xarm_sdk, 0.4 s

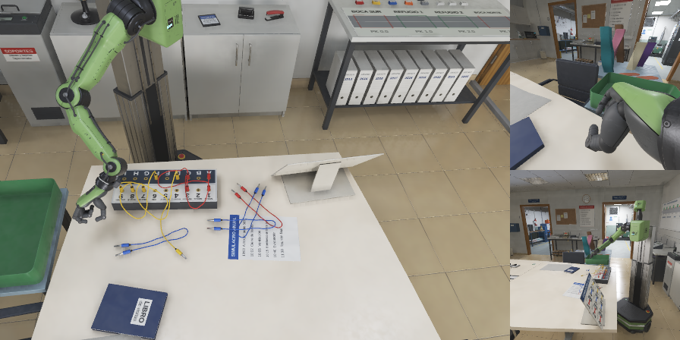R 268 -684 185, 34 -41 -84, -64 -76 11, 13, tips 17 27 107, 17 67 107, 6 43 74, -10 41 66. Base. Camera 1035 -1008 1358, -27 57 -77, 85 51 8
arm.set_servo_cartesian([267.5, -683.6, 184.7, 172.4, -31.7, -36.0])
arm.set_gripper_position(112)
arm.move_thumb(17.1, 27.4, 106.5)
arm.move_index(17.3, 66.9, 107.3)
arm.move_middle(6.2, 43.3, 74.2)
arm.move_ring(-10.1, 40.5, 66.0)
base.move(0.0, 0.0, 0.0)

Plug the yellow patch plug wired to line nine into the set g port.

arm.set_servo_cartesian([269.2, -682.0, 184.8, 172.5, -31.7, -36.1])
arm.move_thumb(17.3, 27.5, 106.6)
arm.move_index(17.4, 66.0, 106.8)
arm.move_ring(-10.1, 40.6, 65.8)
base.move(-25.6, -2.6, 12.1)
